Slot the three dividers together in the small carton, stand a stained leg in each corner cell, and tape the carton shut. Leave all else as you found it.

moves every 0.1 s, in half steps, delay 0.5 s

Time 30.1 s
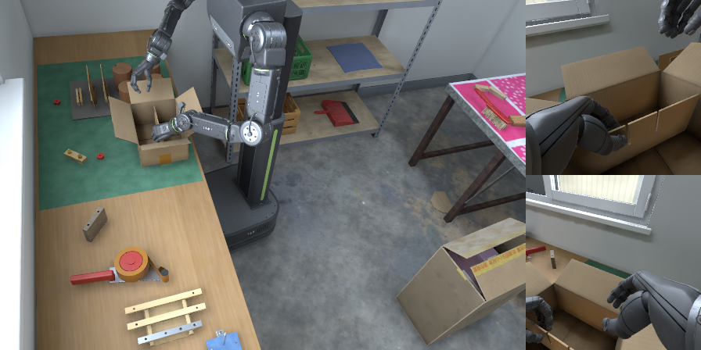C550 R408779586514589456406498465022t509522604i518556605m503557605r490558602l477559592e438722686 L431810554484587547595500532007t517471605i518451605m503451605r489450602l477443592e525751508

R399500598528504509500
R400500599528502509500
R402502597528502509500
R405510592526502508500
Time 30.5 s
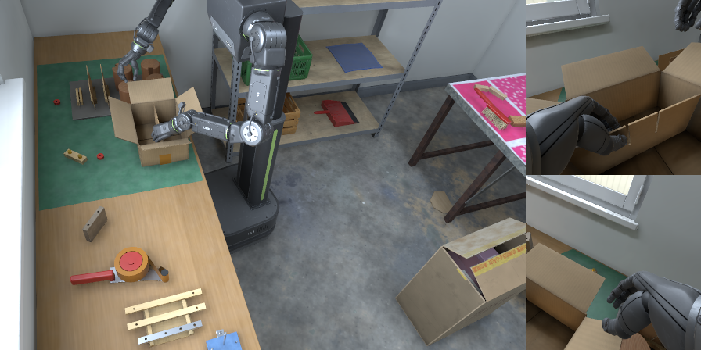C550 R392779602510595470406499465022t509522604i518556605m503557605r490558602l477559592e434711690 L431810554484587547595500532007t517471605i518451605m503451605r489450602l477443592e525751508

R408522587523502509500
R418540580519502508500
R431556569515502506500
R443566555e483536469
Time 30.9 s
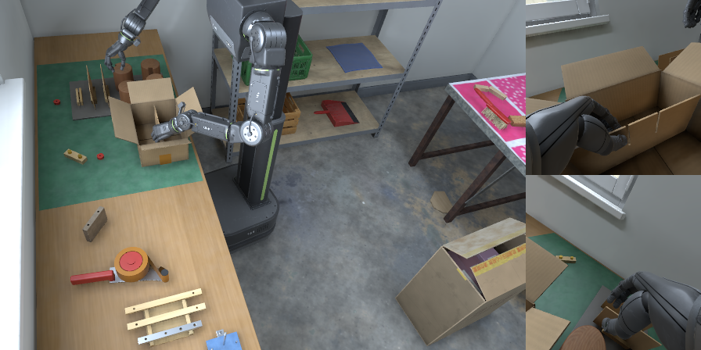C550 R373780620505599486406500466022t509522604i518556605m503557605r490558602l477559592e431705691 L431810554484587547595500532007t517471605i518451605m503451605r489450602l477443592e525751508

R456570543
R470560530503500502500
R483544518
R493526510
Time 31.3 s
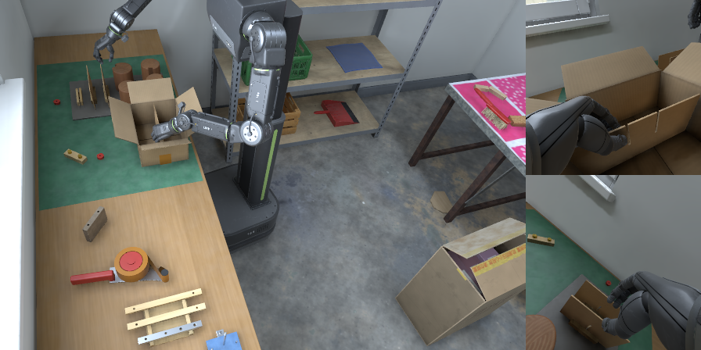C550 R359785633501600497406500467022t509522604i518556605m503557605r490558602l477559592e429707689 L431810554484587547595500532007t517471605i518451605m503451605r489450602l477443592e525751508

hold
hold
hold
hold
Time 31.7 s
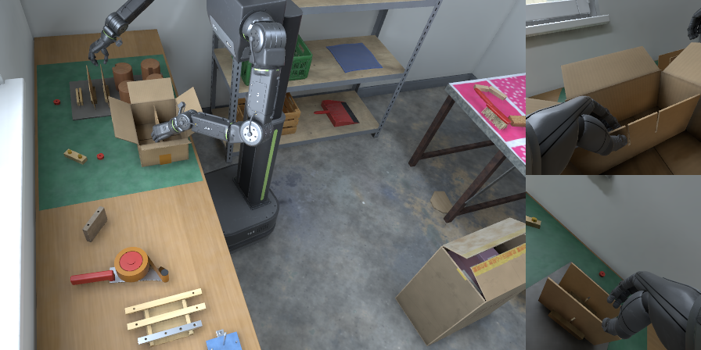C550 R353795639500600499405500467022t509522604i518556605m503557605r490558602l477559592e427712684 L431810554484587547595500532007t517471605i518451605m503451605r489450602l477443592e525751508

hold
hold
R504498498
hold
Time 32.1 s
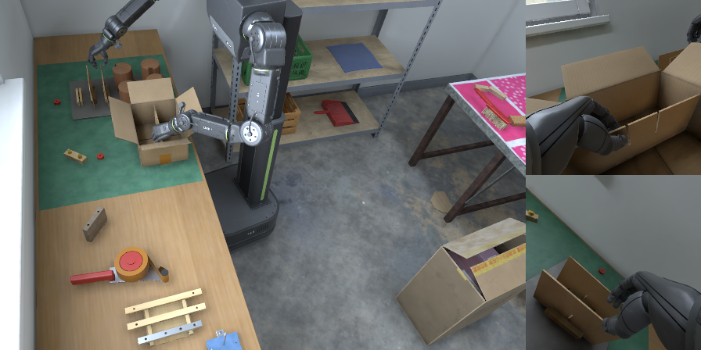C550 R353797640500600499405500467022t509522604i518556605m503557605r490558602l477559592e427713683 L431810554484587547595500532007t517471605i518451605m503451605r489450602l477443592e525751508

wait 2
R504504498
R504512498
R503526499502500501500
R504540501
R504550501
R504552501
R504544501
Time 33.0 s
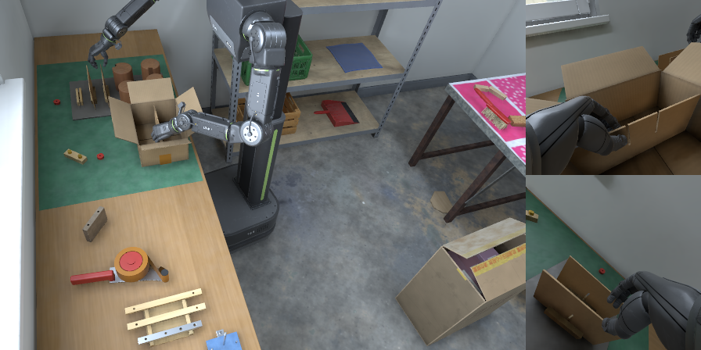C550 R353798640500600499405500467022t509522604i518556605m503557605r490558602l477559592e427714683 L431810554484587547595500532007t517471605i518451605m503451605r489450602l477443592e525751508

R504532501
hold
R503508499
hold
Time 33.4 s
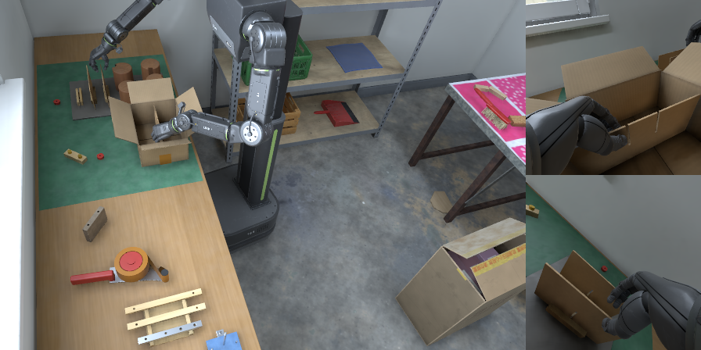C550 R353805640500600500405500467022t509522604i518556605m503557605r490558602l477559592e427718680 L431810554484587547595500532007t517471605i518451605m503451605r489450602l477443592e525751508

hold
hold
Rt501506500i500494500m500493500
Rt501511500i500493500m500491500
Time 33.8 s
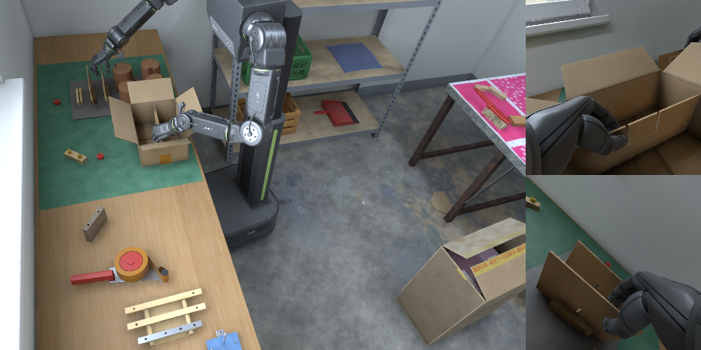C550 R353809640500600500405500467022t509522604i518556605m503557605r490558602l477559592e427721678 L431810554484587547595500532007t517471605i518451605m503451605r489450602l477443592e525751508

Ri500493500m500491500
Ri500491499m500492499
hold
Rm500497499
Rt501503500i499497499m500497498
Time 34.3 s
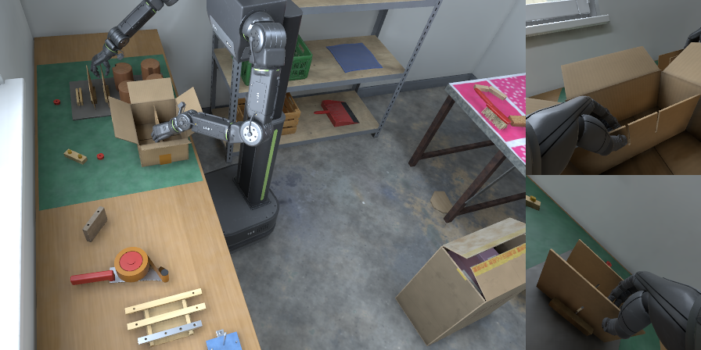C550 R353810640500600500405500467016t510525604i518554606m503553605r490558602l477559592e427721677 L431810554484587547595500532007t517471605i518451605m503451605r489450602l477443592e525751508

Rt501505500i499497498m500496497
Rt502508499m501495496
Rt502509498
Rt503510497i500496498
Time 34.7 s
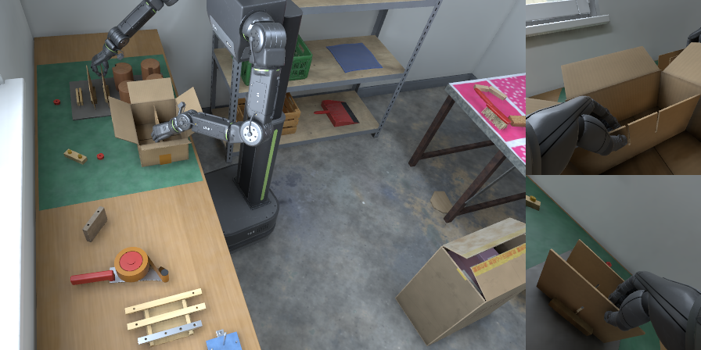C550 R353810640500600500405500467001t510531604i518545605m503545605r490558602l477559592e427721677 L431810554484587547595500532007t517471605i518451605m503451605r489450602l477443592e525751508

Rt503510496i500495498m500495498
hold
hold
R503492499
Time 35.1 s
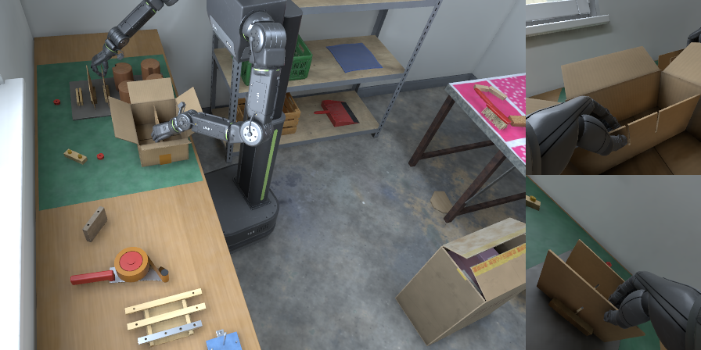C550 R353810640500600500405500467000t510532605i517544604m504544603r490558602l477559592e427721677 L431810554484587547595500532007t517471605i518451605m503451605r489450602l477443592e525751508

R503484499
R503468499
R504454498
R503444499
R503442499500502500500
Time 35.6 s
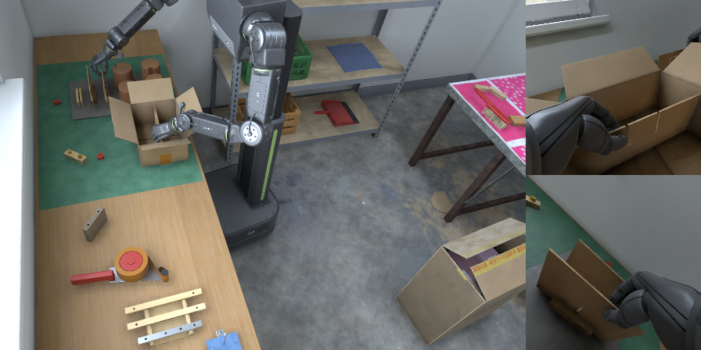C550 R353809640500600500405500467000t511533604i518544604m504544604r490558602l477559592e427721677 L431810554484587547595500532007t517471605i518451605m503451605r489450602l477443592e525751508

R503452499
R504464498
hold
R503488499
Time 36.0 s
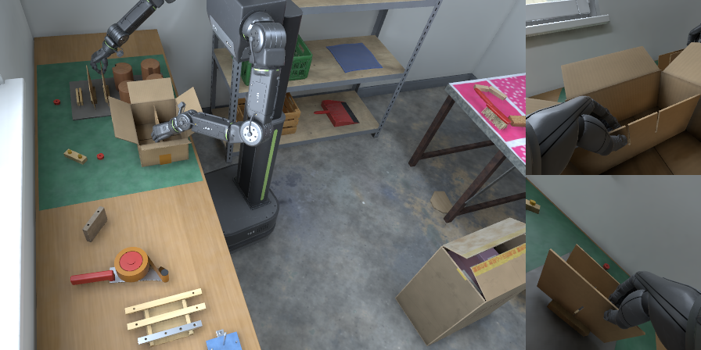C550 R353803640500600500405500467000t511533604i518544604m504544604r490558602l477559592e427718681 L431810554484587547595500532007t517471605i518451605m503451605r489450602l477443592e525751508

hold
hold
hold
R503486499
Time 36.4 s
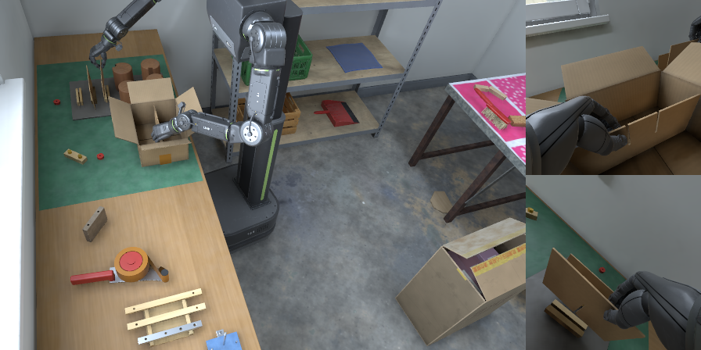C550 R353798640500600500405500468000t511533604i518544604m504544604r490558602l477559592e428714683 L431810554484587547595500532007t517471605i518451605m503451605r489450602l477443592e525751508

R503472499
R503446499
R504422498500498500500
R510394492500494500500
R520376482500488500500
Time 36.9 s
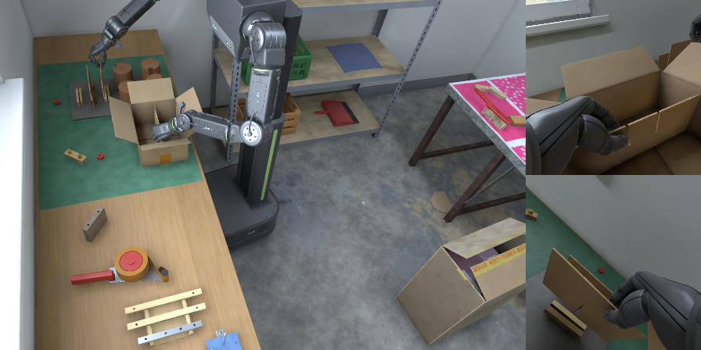C550 R353797640500600500405500468000t511533604i518544604m504544604r490558602l477559592e428713684 L431810554484587547595500532007t517471605i518451605m503451605r489450602l477443592e525751508

R534378465500476500500
R550390449501464498500
R561406435501454498500
R566418432501450498500
